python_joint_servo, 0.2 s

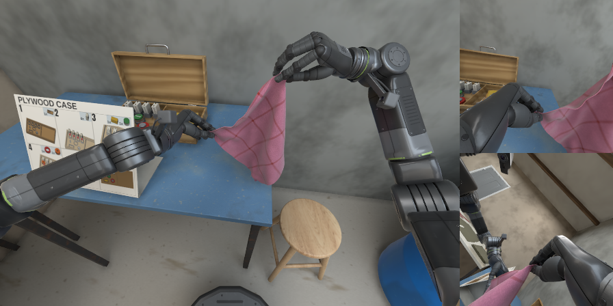R joints 65 32 -23 81 135 -76 -69, 501 -110 390, 10 87 -48, -28 49 83, 0, tips 12 43 124, 21 49 125, 4 52 126, -13 47 122, -27 49 109. L joints 66 50 -64 124 28 -50 104, 514 55 226, 28 -73 -62, -96 -16 -24, 0, tips 13 -40 126, 22 -52 126, 4 -51 126, -13 -47 122, -28 -49 109. Torso joints 251. Base. Head 0 42. Camera 115 0 560, 69 0 -73, 0 -100 0
right.servo_j([1.131, 0.559, -0.398, 1.411, 2.355, -1.328, -1.201])
right.gripper.move(0.000)
right.move_thumb(0.012, 0.043, 0.124)
right.move_index(0.021, 0.049, 0.125)
right.move_middle(0.004, 0.052, 0.126)
right.move_ring(-0.013, 0.047, 0.122)
right.move_little(-0.027, 0.049, 0.109)
left.servo_j([1.160, 0.865, -1.123, 2.170, 0.497, -0.872, 1.812])
left.gripper.move(0.000)
left.move_thumb(0.013, -0.040, 0.126)
left.move_index(0.022, -0.052, 0.126)
left.move_middle(0.004, -0.051, 0.126)
left.move_ring(-0.013, -0.047, 0.122)
left.move_little(-0.028, -0.049, 0.109)
torso.move(0.251)
base.move(0.000, 0.000, 0.000)
head.move(-0.001, 0.732)

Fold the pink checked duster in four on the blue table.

right.move_thumb(0.017, 0.063, 0.116)
right.move_index(0.020, 0.038, 0.120)
right.move_middle(0.004, 0.044, 0.123)
right.move_ring(-0.013, 0.048, 0.122)
left.servo_j([1.159, 0.863, -1.123, 2.170, 0.495, -0.874, 1.813])
left.move_thumb(0.016, -0.049, 0.123)
left.move_index(0.021, -0.045, 0.124)
left.move_middle(0.004, -0.048, 0.124)
left.move_little(-0.028, -0.050, 0.109)
